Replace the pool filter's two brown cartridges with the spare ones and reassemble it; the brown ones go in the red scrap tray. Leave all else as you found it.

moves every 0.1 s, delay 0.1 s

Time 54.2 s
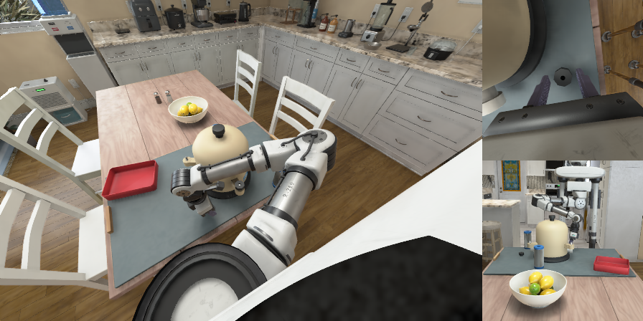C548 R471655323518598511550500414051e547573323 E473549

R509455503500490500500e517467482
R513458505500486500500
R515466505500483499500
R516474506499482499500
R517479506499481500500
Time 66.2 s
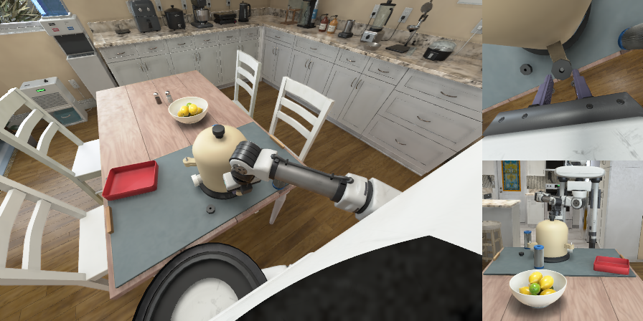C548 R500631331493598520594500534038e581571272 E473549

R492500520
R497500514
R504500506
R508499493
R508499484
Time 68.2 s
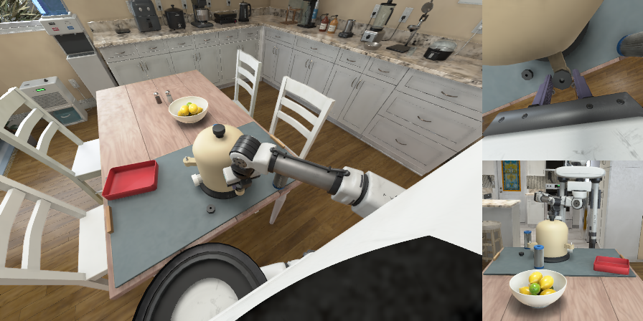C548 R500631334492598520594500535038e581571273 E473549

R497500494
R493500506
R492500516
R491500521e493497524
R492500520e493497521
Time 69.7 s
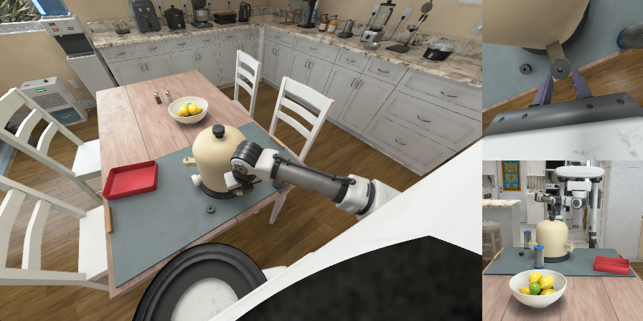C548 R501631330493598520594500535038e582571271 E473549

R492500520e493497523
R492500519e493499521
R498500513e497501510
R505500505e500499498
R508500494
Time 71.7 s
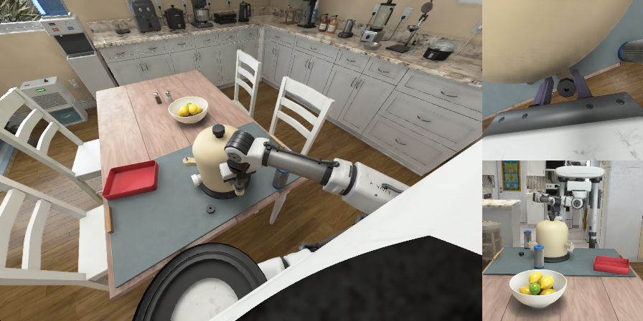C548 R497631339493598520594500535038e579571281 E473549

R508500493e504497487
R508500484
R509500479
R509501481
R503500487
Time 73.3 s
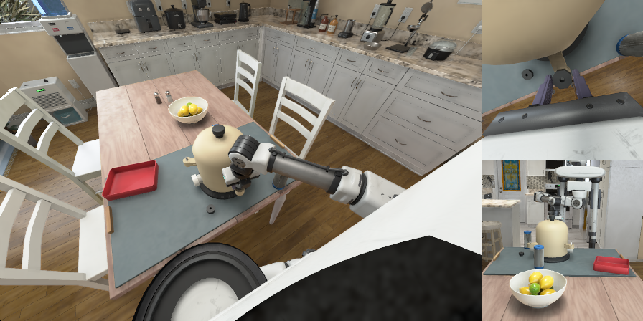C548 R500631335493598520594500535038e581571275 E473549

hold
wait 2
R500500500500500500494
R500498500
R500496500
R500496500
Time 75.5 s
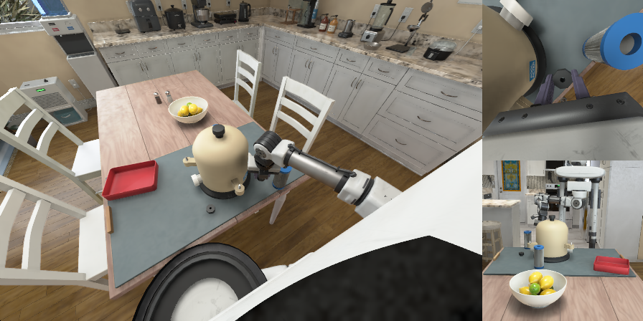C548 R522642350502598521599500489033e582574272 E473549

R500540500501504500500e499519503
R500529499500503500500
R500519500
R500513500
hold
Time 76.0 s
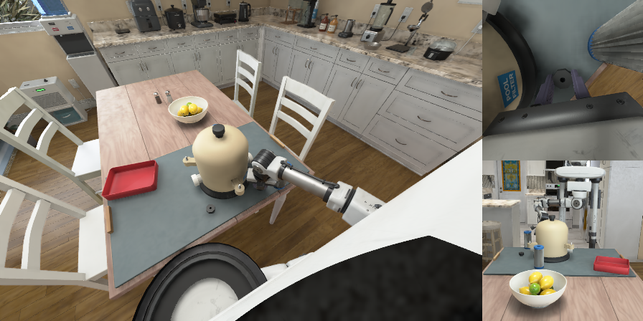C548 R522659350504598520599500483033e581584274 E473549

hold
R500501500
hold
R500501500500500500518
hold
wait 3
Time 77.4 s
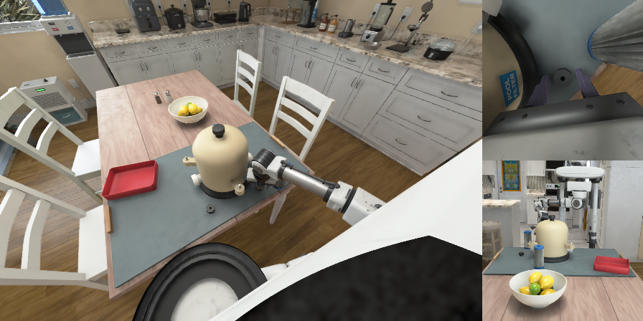C548 R522656350504598520598500482051e581584274 E473549

R500449499499507500500
R500445499499508501500e498471501
R499444500498508501500e499469500
R498444500498509501500e496468503
R496445501498510501500e494471506
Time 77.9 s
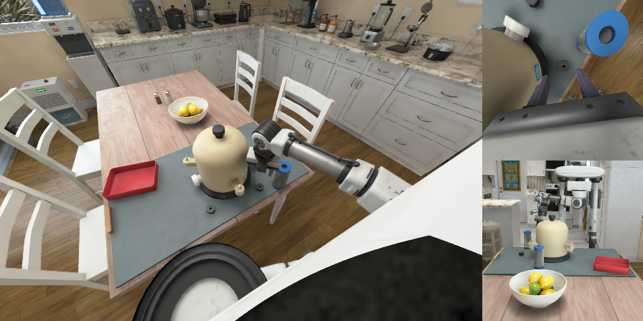C548 R522628350505598518595500469051e581570274 E473549

R492445504498512501500e491470512
R487448506498515501514e487469518
R481452508497517501500e484468522
R477458510497518502500e481470525
R475464512497519502500e479473526
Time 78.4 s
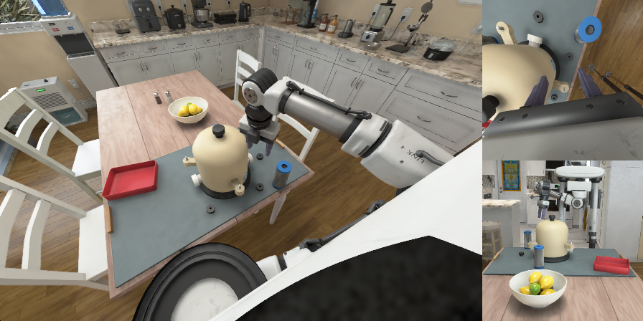C548 R515600353507599511583500445065e575553281 E473549

R473469512498519502500e478476525
R471474513498519503500e478484527
R471478514498519503500e480496531
R470481514498519503500e479497530
R469483514498519503500e478498529
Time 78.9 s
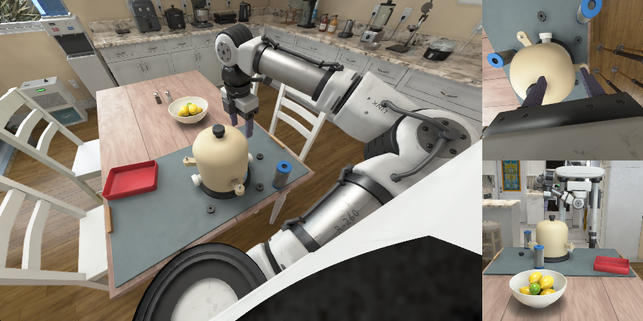C548 R500585360506600504558500419065e564543296 E473549

R469483514499519503500e478501528
R470485514499518503500
R471494514499517503500
R474505512500516503500
R485518508500510502500
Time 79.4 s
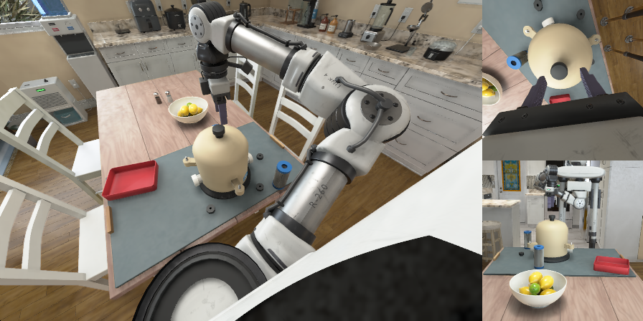C548 R484579367501600500528500404065e551541310 E473549

R495526503e502509503
R500520501
R501509500
hold
hold
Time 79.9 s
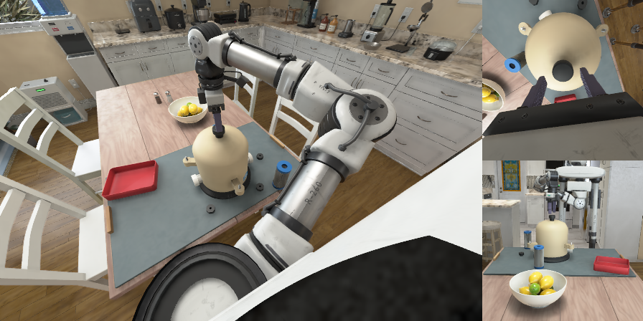C548 R481587368500600500522500402065e550544312 E473549

R500500500
hold
R500502500
R500510499
R500518499
R500522499
R500522499e505508500
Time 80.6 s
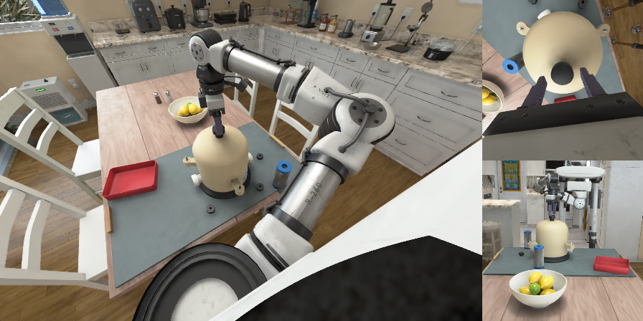C548 R481591368500600500522500402065e551547313 E473549

R500513499
R500504499
hold
R500500500500500500468
hold
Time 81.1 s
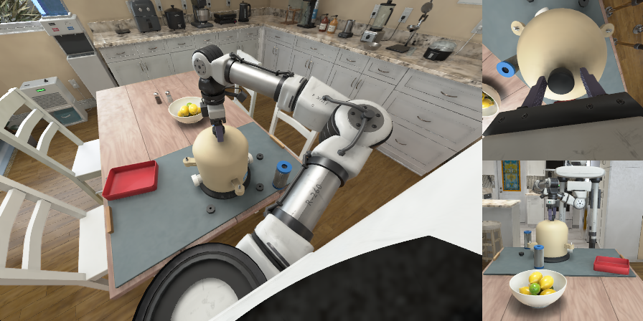C548 R481597368500600500522500402065e552549313 E473549

hold
hold
hold
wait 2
R500497499
R500494499
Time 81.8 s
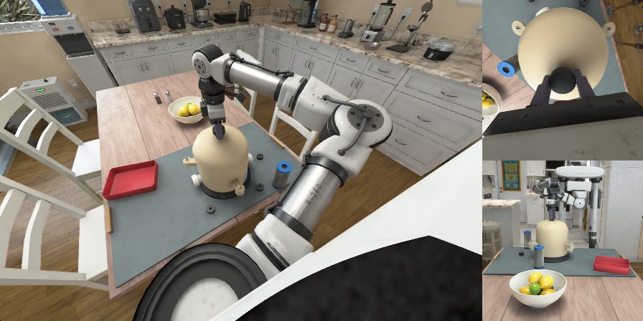C548 R481597368500600500522500402044e552549313 E473549

R500493499
hold
hold
R501489500497500502500
R505485502495500505500
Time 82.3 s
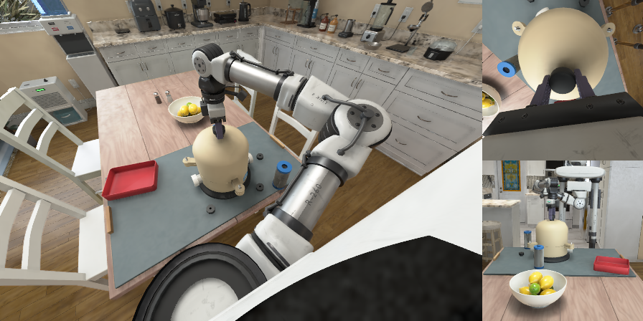C548 R481597368500600499522499402044e552549312 E473549

R512486497499500510500
R516489492503500512500
R506489498499500503500e504498495
R489490507492499492500e470483522
R477494510489499485500e454479533
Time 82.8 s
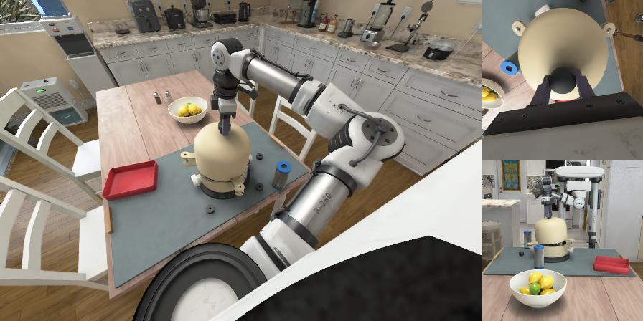C548 R485593370490599496522499402044e557553309 E473549

R477496507492499486500e458486528
R493497496500500497500e492495504
R510496486506500509500e528504479
R520494484508500515500
R519493488506500514500
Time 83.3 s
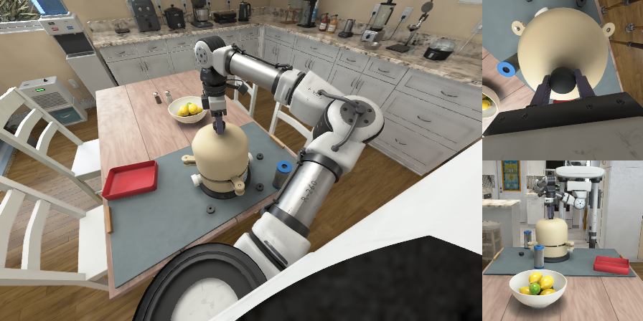C548 R482594369496600495522496403044e550548314 E473549

R506491498498500504500
R488491508491499492500
R477494511490499485500
R478497507492499486500e457483527
R493497497500500497500e491492503
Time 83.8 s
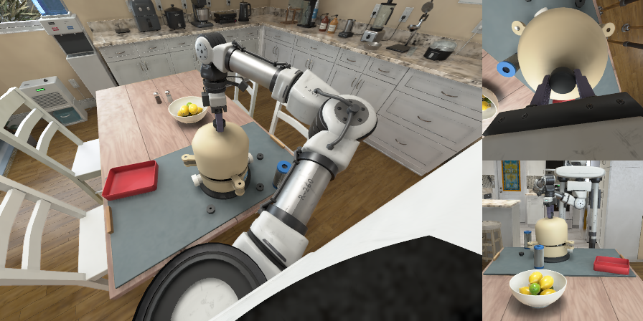C548 R481593372502599489522489403044e548549316 E473549

R510497487506500508500e528504479
R520494485508500515500e544513468
R520493488506500514500e537515471
R505492498498500503500e503501497
R488492508491500491500e469486524
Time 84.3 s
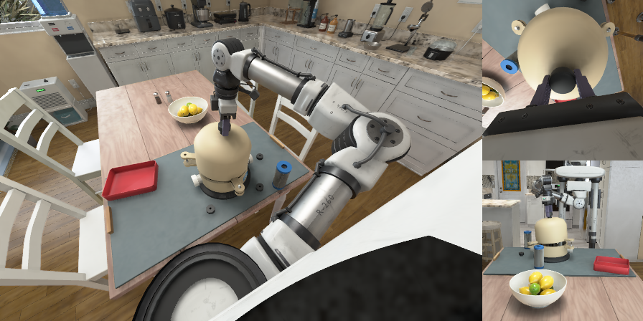C548 R486593368486599499522503403044e558552307 E473549

R477495511489499485500e452480535
R477497508492499486500
R493497497500500497500
R508496488506500507500
R510495489505500508500
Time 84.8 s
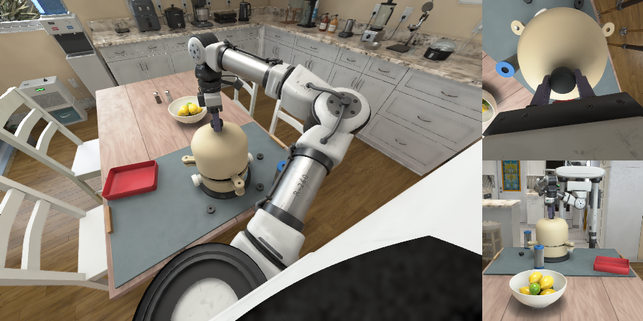C548 R481593371501600491522491403044e545546317 E473549

R503495495
hold
R498495498499500499500
R501495497500500501500
R509494493502500507500
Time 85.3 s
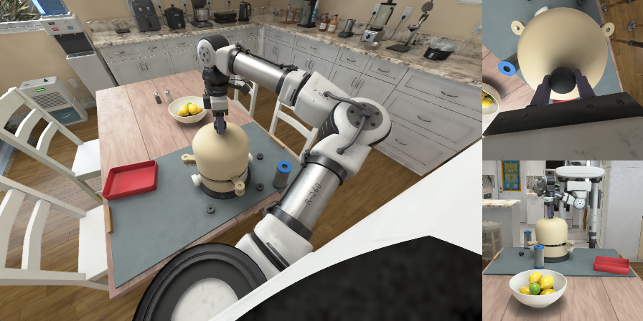C548 R482593369496600495522496403044e551548313 E473549

R514492492504500511500
R504490499498500503500e502498497
R488489509492500492500e469482523
R476492511490499485500e453479533
R477495507493499486500e457485528
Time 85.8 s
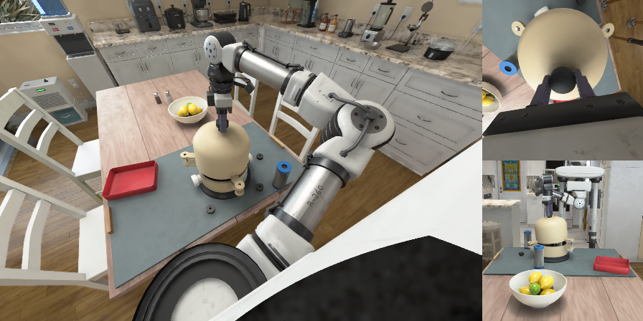C548 R483591371496600492522493403044e553549312 E473549

R493495496500499497500e492494503
R509494487507500508500e528503479
R519492484509500514500e543512468
R520490488507500513500e536513471
R506490499499500504500e504501496
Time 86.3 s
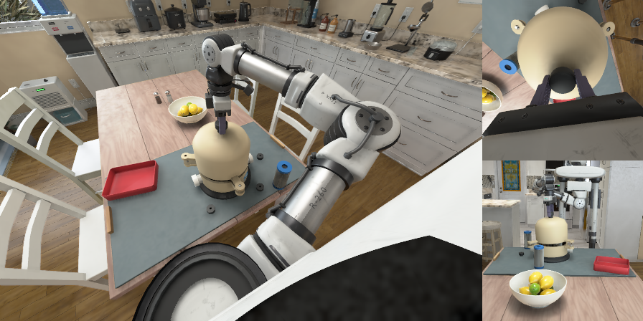C548 R485592368490600498523501403044e554549310 E473549

R488490509491500492500e470486523
R476494511490499485500e453480534
R477497507492499486500e457485528
R493497497500500497500e491495504
R510495487507500508500e528504479
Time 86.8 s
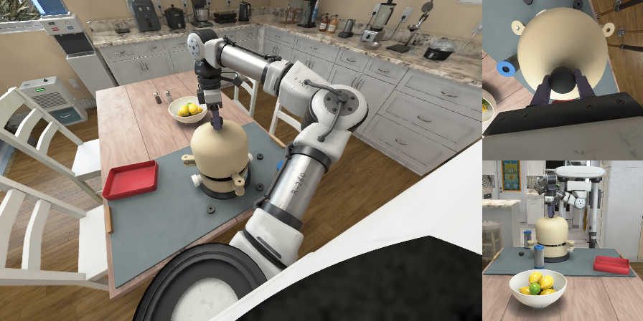C548 R479591372505599488522487403044e543545318 E473549

R520493484508500515500e543512468
R521491488506501514500
R504491498498501503500
R487490508491500491500
R477493511489500485500
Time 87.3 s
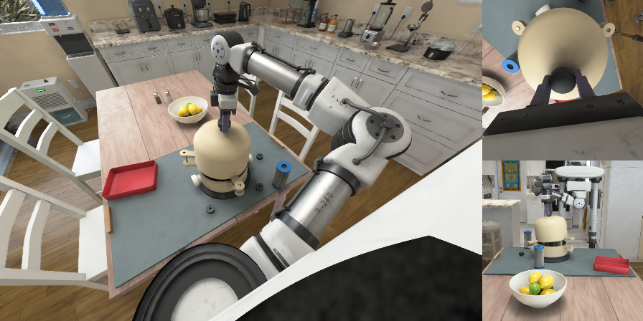C548 R485590369490599496523499403044e557550308 E473549

R478496507492500486500
R493497496500500497500e491492503
R509495487506500508500
R520493484508500514500
R519492488506500513500
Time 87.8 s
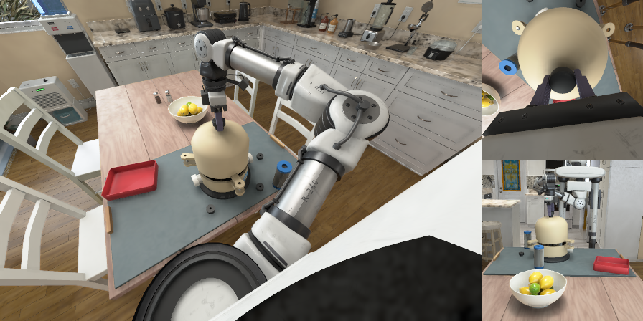C548 R483590369495600495523496403044e549545313 E473549

R503491499498500503500
R486490508491500492500
R476493510490500486500e453478533
R478496507493500486500
R493496496500499496500
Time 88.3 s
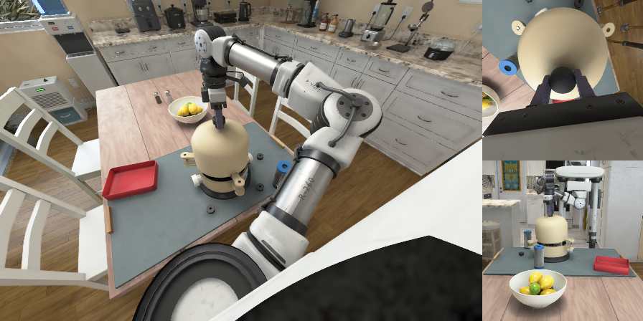C548 R481590372501599489522489403044e547545315 E473549

R509495487506500508500
R519492485508500515500
R519491488506500514500e535512471
R503490498499500503500
R486490508492500492500
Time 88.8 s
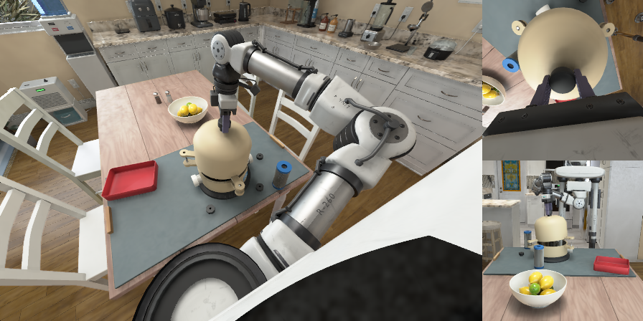C548 R487589368486599499523502403044e557549307 E473549

R476492511490500485500
R477495507492499486500
R493496496500499497500
R509494486507500508500e528501478
R519492484508501515500e542508467
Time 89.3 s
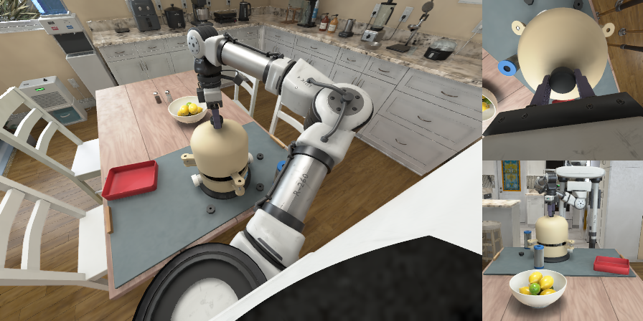C548 R481589371501600491522491403044e544544316 E473549

R518491488506500514500
R503490498498500503500
R486489508492500492500
R476492510490499486500
R477495507492499486500
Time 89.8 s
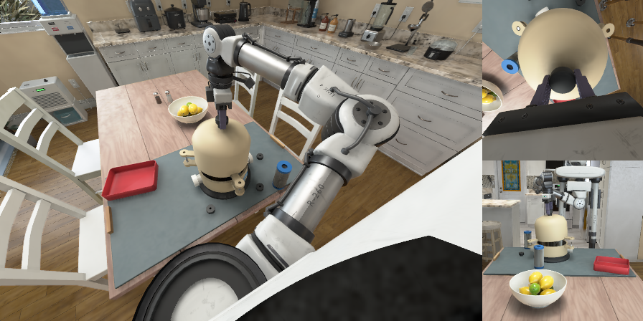C548 R483588371496600492522493403044e552546311 E473549

R492495496500500496500e490491503
R509494486507500508500e527499478
R520492484508500515500e543510468
R518490488506500514500
R503490498498500503500
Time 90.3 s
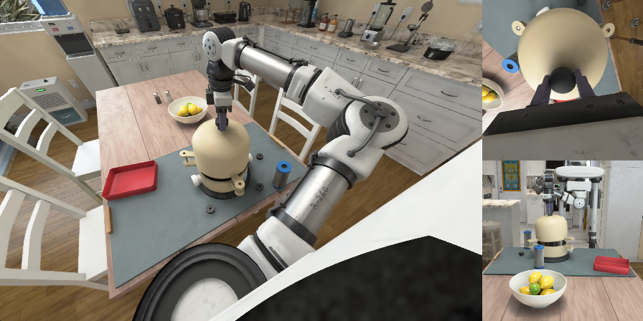C548 R485589368489599498523500403044e553546309 E473549

R486489508492500492500
R476491510490500486500
R477494507493499486500
R492495496500499497500e490491503
R507494487506500507500
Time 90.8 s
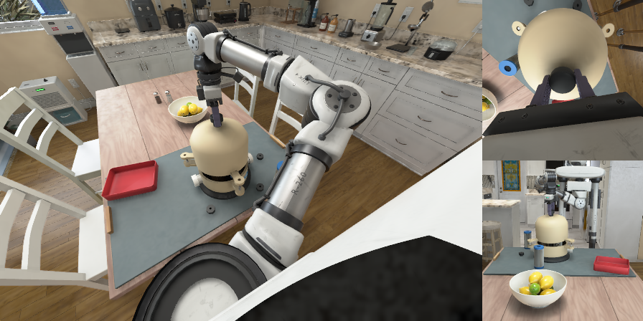C548 R480588372505599488522487403044e543543317 E473549

R509492488506500508500
hold
hold
hold
R508492493502500507500
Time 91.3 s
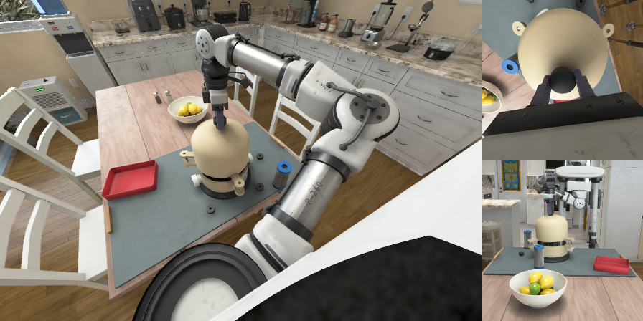C548 R483588369497600495522496403044e551544311 E473549

R515491490504500512500
R504489498499500504500
R486489508492499492500
R475492511490499486500e452479533
R477495507493499487500
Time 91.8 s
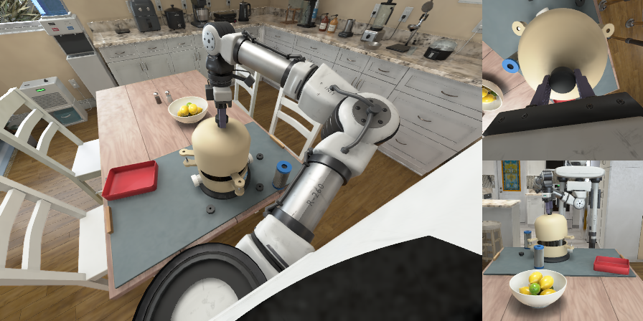C548 R483587371496600492523493403044e552545311 E473549

R493495496500500497500
R509494487507500508500
R519492484508500514500
R519491488506500513500e535511471
R505494500499500503500e503499496
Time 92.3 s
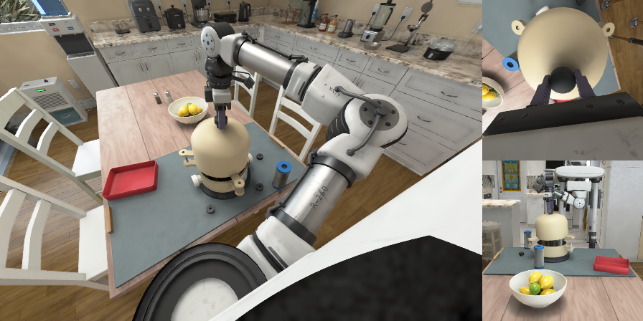C548 R485586368489599498523500403044e553545310 E473549

R488494511492500492500e470488523
R477496515491500486500e453484534
R478499510494500487500e459488526
R495500499501500497500e493495502
R511499490507500507500e527502480
